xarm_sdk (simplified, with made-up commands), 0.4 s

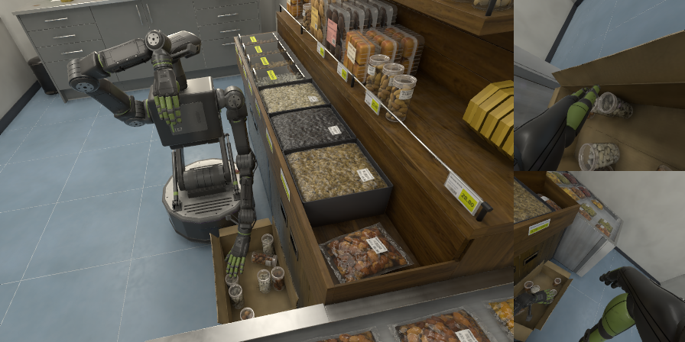R 359 13 927, 0 0 -100, 100 0 0, 96, tips 15 -12 123, 21 106 124, 4 106 125, -13 107 122, -28 104 102. L 481 137 187, 5 17 -98, -74 67 7, 30, tips 56 -104 75, 27 -144 97, 5 -153 102, -18 -145 98, -40 -123 85. Camera 1291 162 1419, -75 8 -66, 17 98 -8
right.set_servo_cartesian([359.3, 13.0, 926.6, 180.0, 0.0, 90.0])
right.set_gripper_position(850)
right.move_thumb(14.9, -12.0, 123.1)
right.move_index(21.1, 105.6, 124.2)
right.move_middle(3.9, 106.3, 125.3)
right.move_ring(-12.6, 106.7, 121.6)
right.move_little(-28.2, 104.4, 102.2)
left.set_servo_cartesian([481.0, 137.0, 187.3, 175.7, 9.4, -132.8])
left.set_gripper_position(262)
left.move_thumb(56.0, -103.7, 74.6)
left.move_index(26.6, -143.6, 96.8)
left.move_middle(4.6, -153.0, 102.2)
left.move_ring(-17.9, -144.5, 97.6)
left.move_little(-40.1, -122.6, 85.4)

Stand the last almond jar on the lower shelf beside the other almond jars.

right.set_servo_cartesian([359.5, 13.3, 918.8, 180.0, 0.0, 90.0])
left.set_servo_cartesian([481.0, 136.7, 179.9, 175.7, 9.4, -132.8])
left.set_gripper_position(263)
left.move_thumb(56.3, -103.7, 74.0)
left.move_index(26.4, -143.2, 96.6)
left.move_middle(4.6, -153.1, 102.1)
left.move_ring(-17.8, -144.2, 98.0)
left.move_little(-39.8, -122.5, 85.4)
